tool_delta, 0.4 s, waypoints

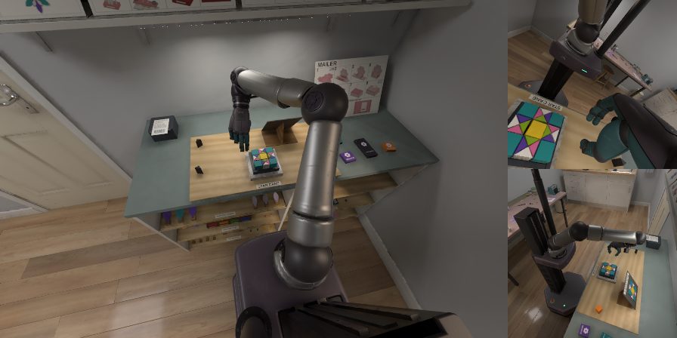R -35 505 480, -1 99 -12, -4 -12 -99, 32, tips 15 23 125, 23 70 125, 7 70 126, -10 40 66, -21 39 59. Base. Head -12 54. Camera 1487, 0 81 58, 100 0 0

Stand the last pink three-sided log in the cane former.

done
